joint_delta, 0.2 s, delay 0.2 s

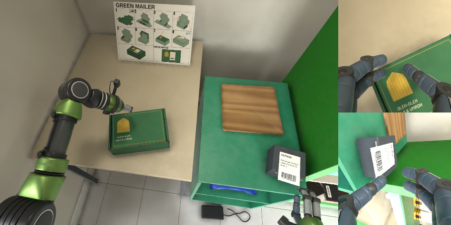R joints 63 -4 114 17 -91 -39, 407 -592 154, 86 -32 -40, 38 -14 91, 23, tips 0 -21 146, 12 19 146, -12 20 147. L joints -12 42 60 38 -87 68, 770 10 183, 48 -9 -87, -42 -90 -13, 23, tips 0 21 145, 12 -20 146, -12 -20 146. Torso joints 596. Base. Camera 339 -190 859, 49 1 -87, -4 -100 -4

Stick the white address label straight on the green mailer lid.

R498484468513568490501t500500500i500500500m500500500 L500500502500499501501t500500500i500500500m500500500 B500500500
